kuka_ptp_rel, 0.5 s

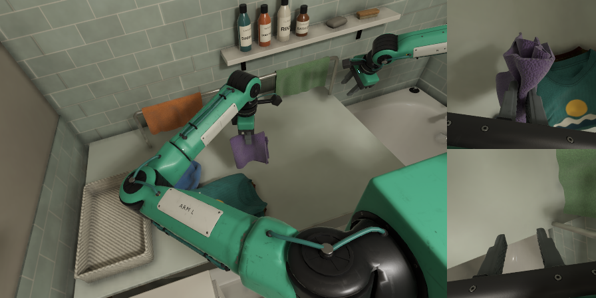R joints 107 47 -119 100 -100 51 -31, 689 -259 183, 42 10 -90, 91 -5 42, 43. L joints 75 42 -71 106 81 -101 129, 569 193 202, 0 0 -100, -92 38 0, 12. Torso joints 697. Base. Camera 4 368 820, 66 -10 -74, -29 -95 -13

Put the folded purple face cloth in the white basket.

R: PTP_REL {A1 0.02, A2 -0.01, A3 0.01, A4 -0.04, A5 0.07, A6 0.02, A7 -0.06}
L: PTP_REL {A1 -0.42, A2 11.51, A3 2.26, A4 -1.54, A5 1.91, A6 1.20, A7 -4.65}
L: GRIP(6.5)
